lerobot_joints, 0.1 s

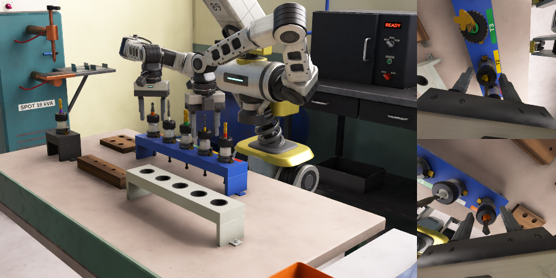R joints 112 54 -96 129 -73 91 -152, 324 -177 153, 0 0 -100, 73 -69 0, 58. L joints 139 26 -123 125 -55 64 144, 311 87 153, 0 0 -100, -92 39 0, 58. Torso joints 348. Base. Camera 1236 1234 561, -61 -74 -28, -77 63 0
{"right_j1.pos": 111.8, "right_j2.pos": 53.6, "right_j3.pos": -96.0, "right_j4.pos": 128.9, "right_j5.pos": -72.7, "right_j6.pos": 90.9, "right_j7.pos": -151.9, "right_grip.pos": 53, "left_j1.pos": 138.8, "left_j2.pos": 26.4, "left_j3.pos": -122.6, "left_j4.pos": 125.2, "left_j5.pos": -55.2, "left_j6.pos": 63.5, "left_j7.pos": 144.4, "left_grip.pos": 53, "t1.pos": 347.5, "forward.pos": 0.0, "left.pos": 0.0, "turn_left.pos": 0.0}

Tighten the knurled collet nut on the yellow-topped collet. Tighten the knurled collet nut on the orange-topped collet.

{"right_j1.pos": 111.8, "right_j2.pos": 53.6, "right_j3.pos": -96.0, "right_j4.pos": 128.9, "right_j5.pos": -72.7, "right_j6.pos": 90.9, "right_j7.pos": -151.8, "right_grip.pos": 53, "left_j1.pos": 138.8, "left_j2.pos": 26.4, "left_j3.pos": -122.6, "left_j4.pos": 125.2, "left_j5.pos": -55.3, "left_j6.pos": 63.6, "left_j7.pos": 144.4, "left_grip.pos": 53, "t1.pos": 347.5, "forward.pos": 0.0, "left.pos": -0.1, "turn_left.pos": 0.0}
